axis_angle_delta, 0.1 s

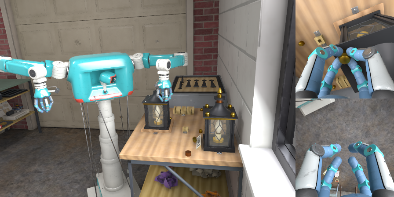R 318 -377 225, 0 0 -100, 40 -92 0, 22, tips 0 -18 123, 18 0 124, 0 18 124, -17 0 123. L 440 300 206, 0 0 -100, -14 -99 0, 14, tips 0 13 122, 13 0 122, 0 -15 122, -15 0 122. Base. Camera 1685 -244 645, -90 32 -30, 35 94 -6

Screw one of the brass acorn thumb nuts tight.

right position: -0.1 0.0 0.0; rotation: 0.06 -1.00 0.06 0.1; gripper: 2.2; thumb: 0.0 -0.1 -0.1; index: 0.0 0.0 0.0; middle: 0.0 0.0 0.0; ring: 0.0 0.0 0.0
left position: -0.1 0.1 0.3; rotation: 0.00 0.00 -1.00 28.5; gripper: 0.0; thumb: 0.0 -2.7 -2.0; index: -3.5 0.0 -2.9; middle: 0.0 3.6 -3.0; ring: 3.6 0.0 -3.0
base: 0.0 0.0 0.0
